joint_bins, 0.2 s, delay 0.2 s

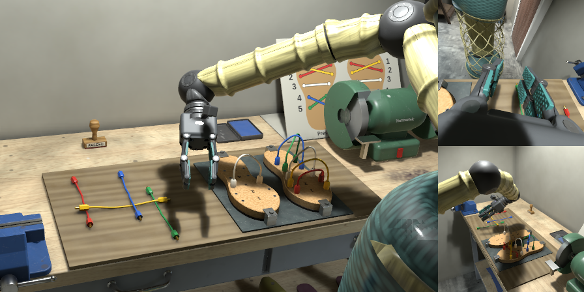R joints 117 28 42 84 -6 -90 56, 700 -99 986, -71 46 -53, 54 84 0, 42. Torso joints 588. Camera -191 627 1652, 67 -58 -46, -62 -78 8

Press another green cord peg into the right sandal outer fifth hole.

117 117 129 115 125 116 118 95 128
